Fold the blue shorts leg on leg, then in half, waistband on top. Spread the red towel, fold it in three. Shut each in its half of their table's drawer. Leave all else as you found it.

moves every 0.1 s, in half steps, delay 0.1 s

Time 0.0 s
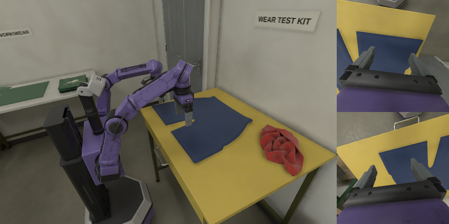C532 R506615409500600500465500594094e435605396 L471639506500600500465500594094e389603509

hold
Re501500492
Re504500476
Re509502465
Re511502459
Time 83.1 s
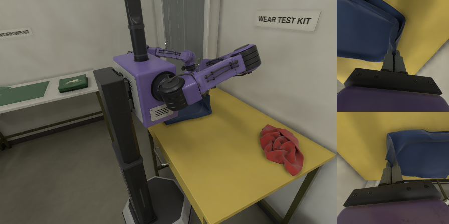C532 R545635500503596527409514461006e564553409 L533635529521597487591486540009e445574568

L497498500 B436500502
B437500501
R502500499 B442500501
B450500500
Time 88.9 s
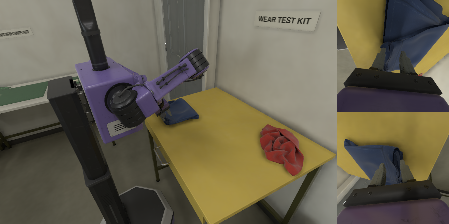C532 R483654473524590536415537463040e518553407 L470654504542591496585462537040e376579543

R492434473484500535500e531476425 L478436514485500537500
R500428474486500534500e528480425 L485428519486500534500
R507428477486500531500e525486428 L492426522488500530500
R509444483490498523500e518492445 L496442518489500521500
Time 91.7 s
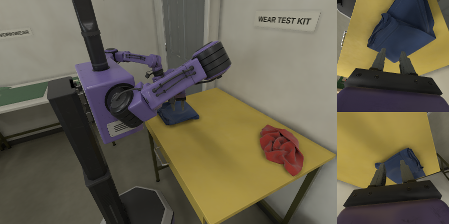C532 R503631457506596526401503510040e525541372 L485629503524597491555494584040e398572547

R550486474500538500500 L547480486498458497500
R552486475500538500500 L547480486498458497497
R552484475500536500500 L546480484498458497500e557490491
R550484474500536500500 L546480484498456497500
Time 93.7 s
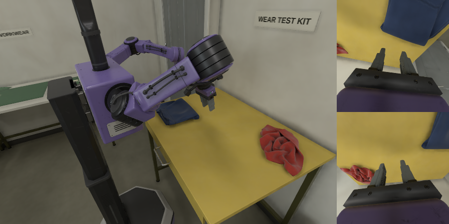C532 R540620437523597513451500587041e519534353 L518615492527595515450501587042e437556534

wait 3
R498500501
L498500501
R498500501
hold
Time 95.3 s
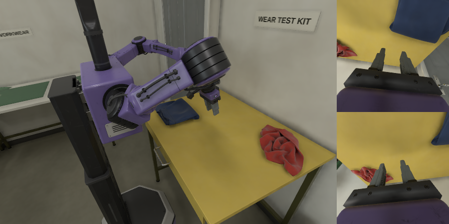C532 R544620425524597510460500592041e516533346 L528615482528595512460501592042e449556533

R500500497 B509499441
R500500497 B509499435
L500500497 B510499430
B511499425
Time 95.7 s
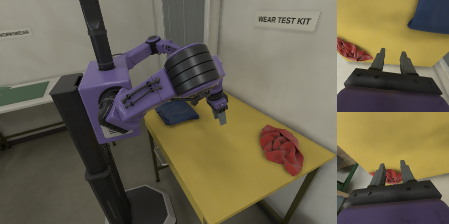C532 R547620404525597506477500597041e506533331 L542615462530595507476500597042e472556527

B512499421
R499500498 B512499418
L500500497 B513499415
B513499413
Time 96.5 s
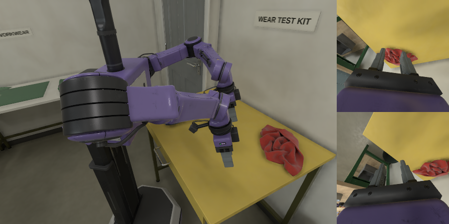C532 R538620346525597494525500597041e468533301 L560615400530595492524500597042e528556490

L500500500500502500500 B513499414
B512499417
L498498501 B512499421
B511499425
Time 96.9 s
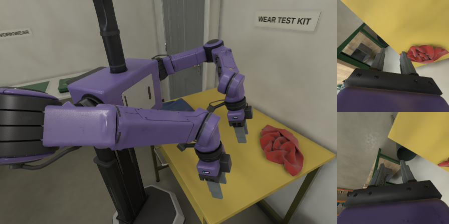C532 R523620320523597488547500588041e444533293 L558615367527595485547500588042e548556462

B511499429
B510499434
B509499440
B508499447
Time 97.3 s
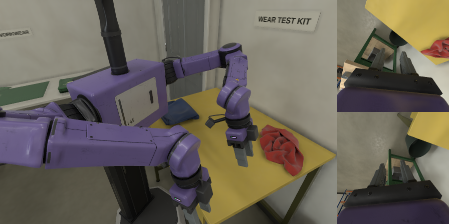C532 R507620302520597483564500577041e423533292 L550615341523595480564500577042e560556436

B507499454
R501498502 B506499461
L502500503 B504499468
B503499476
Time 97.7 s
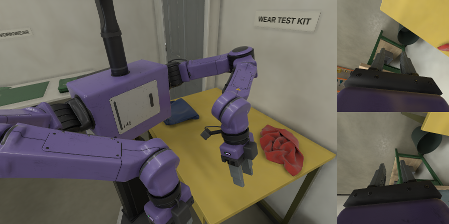C532 R494620293518597481573500568041e409533293 L542615326521595477573500568042e564556417

R501500502 B502499484
R502500503 L501498504500498500500 B502499492
B501499501
B503500512
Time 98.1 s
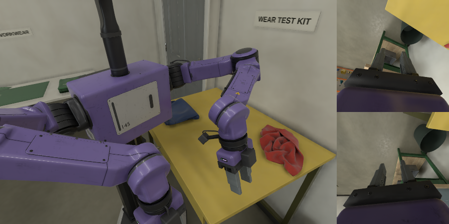C532 R490620290517596480576500565041e404533294 L539615322520595477576500565042e565556410

B505500523
L503500500 B508500535
R504500499 B510500545
R504500502500498500500 L504502502 B512500555
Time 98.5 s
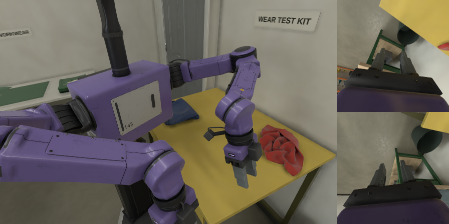C532 R500620292519596481571500570041e412533291 L547615327522595478571500571042e566556415

R504500502e500506497 B514500564
R502500503e500506497 B516501571
Re502506499 B518501578
B519501583
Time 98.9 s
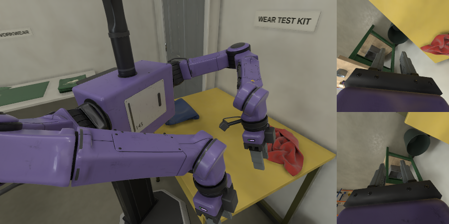C532 R524620301522596485557500582041e436534283 L564615343525595482557500582042e567556432

B520501586
L502500503 B520501588
R500498503 B520501589
B520501588
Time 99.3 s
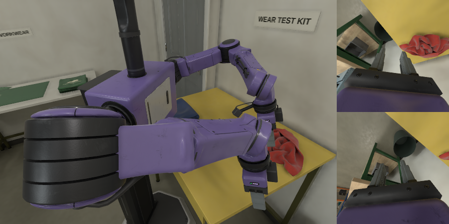C532 R550620315524597490539500592041e471534280 L580615365528595488539500592042e564556455

L498498501 B519501584
B518501580
B517501574
B515501566
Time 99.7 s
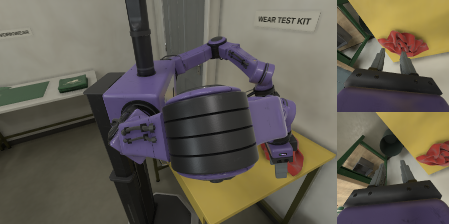C532 R576620340526597496514500599041e505534285 L593615396530595495514500599042e556556477

R499500498 B513501557
L499500498 B511501547
B509501536
R498500497 L499500496 B506500524
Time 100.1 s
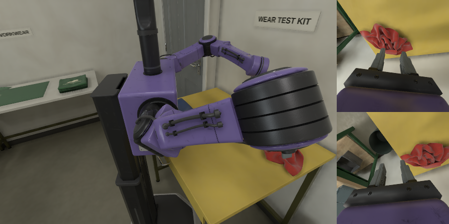C532 R589620358526597500499500600041e528534293 L596615416530595500499500600042e547556491

B503500512
R496498495 L498498494
hold
hold
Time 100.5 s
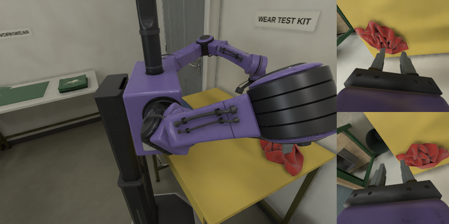C532 R591620362526596501496500600041e534534296 L597615419530595501496500600042e544556495

hold
hold
hold
R500500500
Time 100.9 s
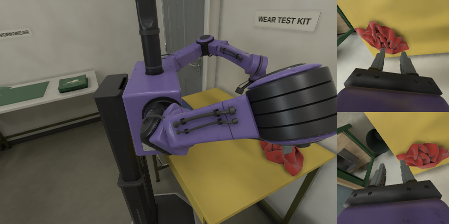C532 R591620361526596501496500600041e534534296 L597615419530595501496500600042e544556494

hold
hold
hold
R501502502500500500504
R507506502500498503500 L503506500504506499500
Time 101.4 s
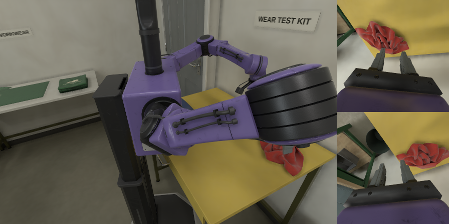C532 R591620361526596501496500600041e534534296 L597615419531595501496500600042e544556494

R516514505500496503500 L506512501508512497500
R529526508499492506500 L510520500514520495500
R539534511499488508500 L514526499518526494505
R543540512499486508500 L519530498522530493500
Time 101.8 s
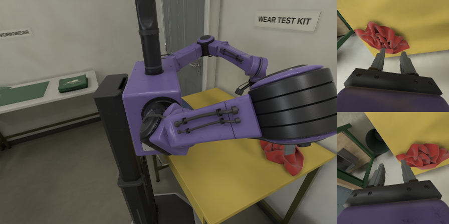C532 R593622362525597501494500600045e536535297 L597616419532595503502496600042e545556493

R544542511499486508500 L520532500524532492497
R541540511499486508500 L520532500524532492500e514520482
R539540511499486508500 L519530498523532490500e512522486
R537538512499486508500 L520530497524532492500e514524482
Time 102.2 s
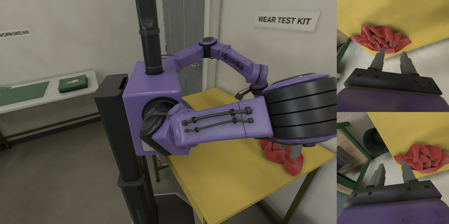C532 R600629364519598502486500599045e543540302 L601622419537592509519483597044e547558490

R534540511499486508500 L523528497523532490500
R533538513499486508500 L523530497522532493500
R530540509499488508500e530542525 L523528497522532493500
R529538511500488510500 L523528497522532493505
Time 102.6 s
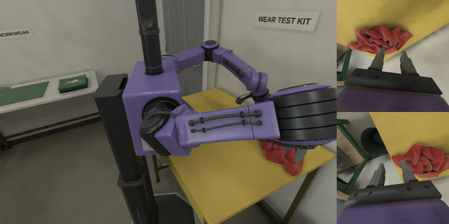C532 R606636366513599503478500597045e549546307 L605627418544589514536469588044e549562487

R526538510502490509500 L525528496524532492500
R524538512503492508500 L526526495525532493500
R524538512502492506500 L528526496525532493497
R524538512502492506500 L526526495524532494500e510522480
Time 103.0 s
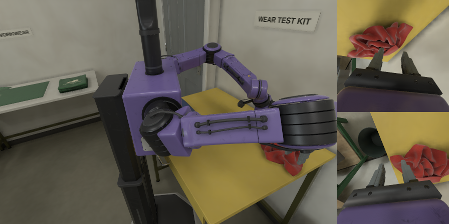C532 R611642367507600504471498596045e553554311 L609632418551585517550455574049e551565484

R523536510503492508500 L529526495524530494500e508522484
R520536510505492506500 L529526495524532494500e508524484
R519536508505492506500 L531526494525532493500
R517536509505492506500 L531524494525532493500
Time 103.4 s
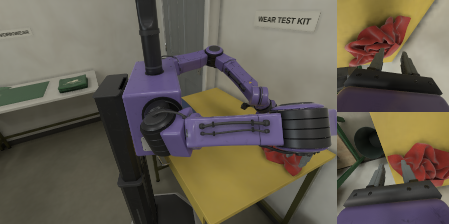C532 R615649369502600506467495594045e556560315 L614636417556580519561444556046e552568481

R515536509502494506500 L531524494524530494500
R512530509502494506500 L526520495519526495500
R508524507 L522514496515520496500
L513508497
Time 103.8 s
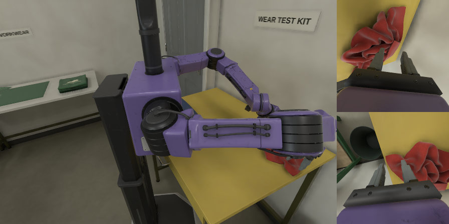C532 R618654371499600508464492593045e558566319 L619640416562576519567436538046e553570478

L506502498506506498500
R500500500500500500500 L502500499502502499500
hold
hold
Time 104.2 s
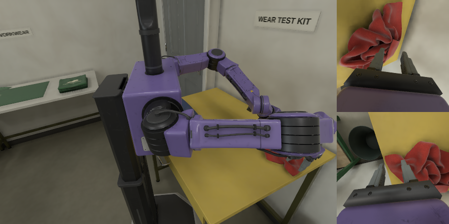C532 R618657371497600508463492592045e559568320 L621642415564574519568433530046e553571476

L503502500502500499500
L506504501503500498500
L512506499506498495500
L516506501508498494500
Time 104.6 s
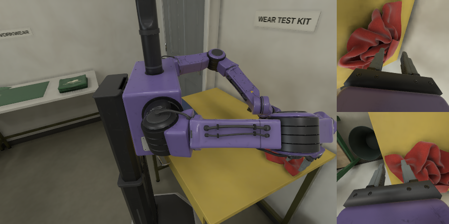C532 R618657371497600508463492592045e559568320 L622642415565573520568432529046e554571476

L520508500509498493500e506516478
L520510500509498493500
L520510500511498494500
L518510501512498493500
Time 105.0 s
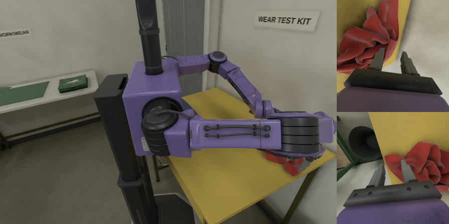C532 R618657371497600508463492592045e559568320 L625644415568570525565428526046e554573473

L518510504512498493500
L516512505509498493500
L515514506
L512518506503500498500
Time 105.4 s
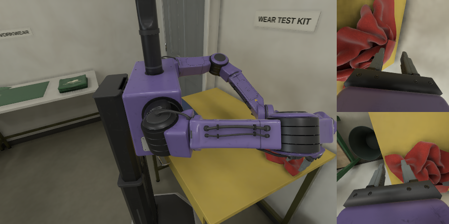C532 R618657371497600508463492592045e559568320 L628646416570565530561424522046e555575468

L512518506
L511518504
L512516503
L514516505
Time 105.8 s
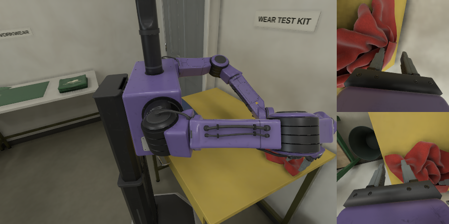C532 R618657371497600508463492592045e559568320 L630648417570564531561424521046e555577466

L516512505
L519512508
L519508508
L519508508
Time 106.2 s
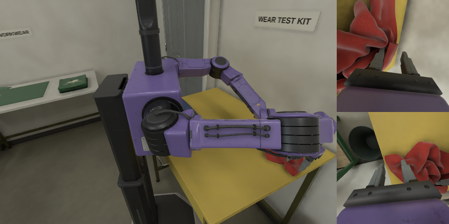C532 R618657371497600508463492592045e559568320 L633651418570564531561424521046e555578465

L515504506
L511504504
L507502502
hold
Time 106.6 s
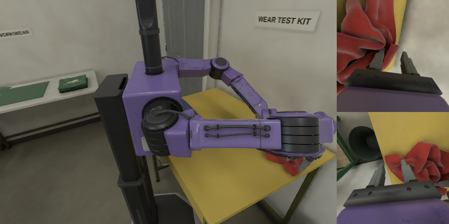C532 R618657371497600508463492592045e559568320 L636652419570564530561424521046e555579465

hold
hold
L503498500495500509504e499504508
L507498502492500519509
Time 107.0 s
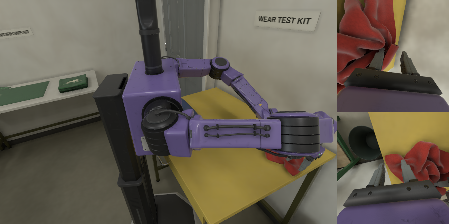C532 R618657371497600508463492592045e559568320 L636652419570565530561424521048e555579464

L509498505488500527500
L509500505488500530505
L509500505488500530500
L510502503486500528500
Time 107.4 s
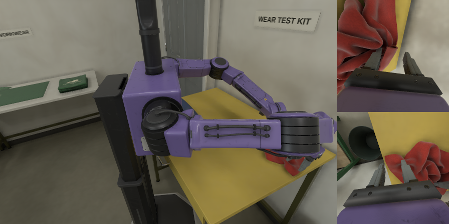C532 R618657371497600508463492592045e559568320 L637652420559576526572435526060e555579466

L507504502486500528500
L505506504485500529500
L504506502486500531500
L504506502488500530500
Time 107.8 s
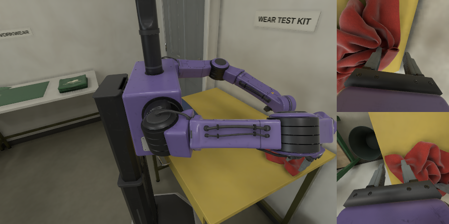C532 R618657371497600508463492592045e559568320 L639653420545587519582451531060e555580464

L503506500488502530500
L503506500488500527500
L500506500490500520500
L500504500495500509494
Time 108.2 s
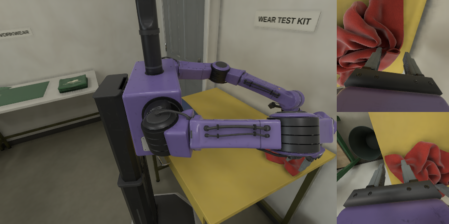C532 R618657371497600508463492592045e559568320 L639654420529595513589468533060e555582459

L497500500
L494500499500500500494
L492500499
L492502499500500500493
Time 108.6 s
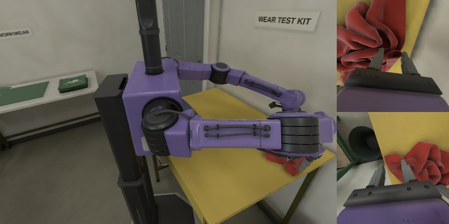C532 R618657371497600508463492592045e559568320 L639654420527596511590471533048e555583458

L492502496500500500494
L492502496500500500495e499506508
L492502496
L492504496500500500492
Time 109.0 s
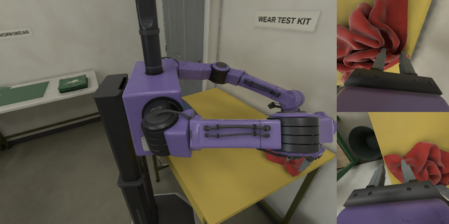C532 R618657371497600508463491592045e559568320 L637655420527596511590471534036e555583459

L493504498
L493504498500500500494
L492502499
L490502497500500500493
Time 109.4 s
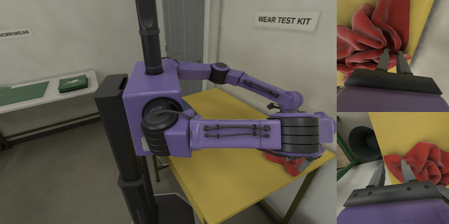C532 R618657371497600508463492592045e559568320 L636655419527596511590471533024e555584460

L490502497
L492502496500500500495
L492502496
L493502498500500500496
